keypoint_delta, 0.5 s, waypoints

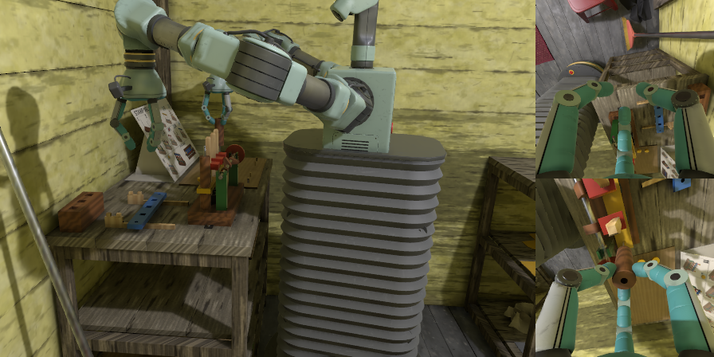R -153 232 1437, -1 100 -1, -66 1 75, 23, tips 0 -20 146, 17 9 146, -17 8 146. L -249 194 888, 0 100 0, -96 0 -27, 34, tips 0 25 146, 22 -13 146, -22 -13 147. Base. Camera 1253, 1 29 96, 100 -3 0

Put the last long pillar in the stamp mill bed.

R500571501490499510510499488t500513494i485489491m515489491 L500500501504500500495500498t500499500i500500500m500500500 B500500500
